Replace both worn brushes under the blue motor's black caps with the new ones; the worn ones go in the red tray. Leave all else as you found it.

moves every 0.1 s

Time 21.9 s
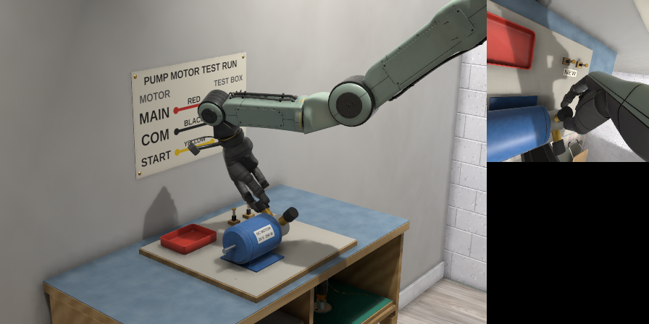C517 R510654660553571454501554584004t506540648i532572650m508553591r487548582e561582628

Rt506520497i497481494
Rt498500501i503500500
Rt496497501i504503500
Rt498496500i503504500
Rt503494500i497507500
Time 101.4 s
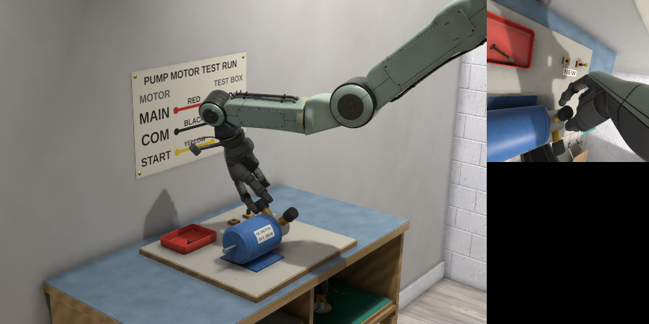C517 R511654660553571454501554584006t500539649i539574649m508554583r487549575e562583628

Rt507513499i496488497
Rt513515498i492485496
Rt514510499i493489497
R500500500t514509499i494490496
Ri494490496
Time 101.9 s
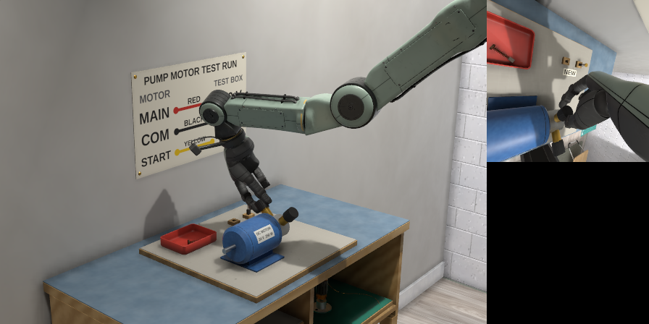C517 R511654660553571454501554584002t505541649i535571649m508554583r487549575e562583628

Rt514511497i493490495
Rt515512497i493490495
Rt515513496i493489495
Rt515514495i494488495
Rt514516495i495486495
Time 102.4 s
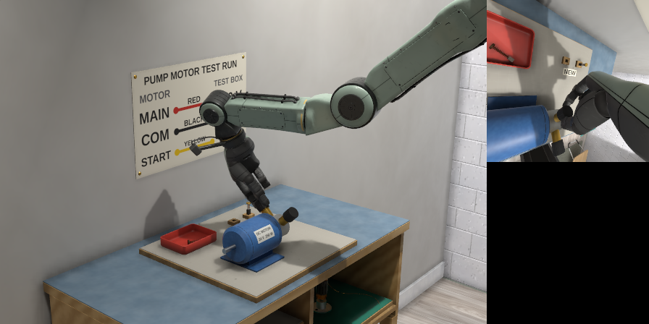C517 R511654660553571454501554584009t513536649i526576649m508554583r487549575e562583628

Ri497486495
Rt504500499i497502500
Rt502498499i499504500
Rt501497499i500505500
Rt497498500i503503500
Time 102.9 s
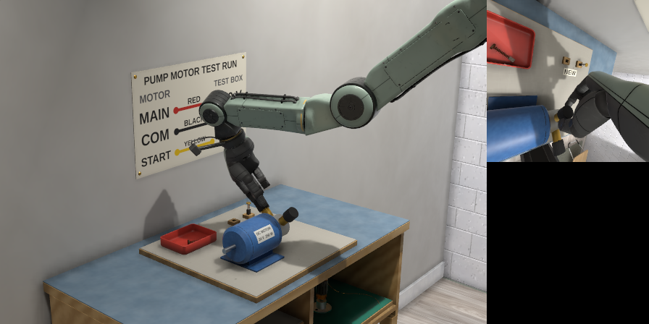C517 R511654660553571454501554584016t519532648i521581649m508554583r487549575e562583628

Rt490501500i509500500
Rt484506500i514495500
Rt485509500i514492500
Rt492510500i508491500
Rt503512499i499489498
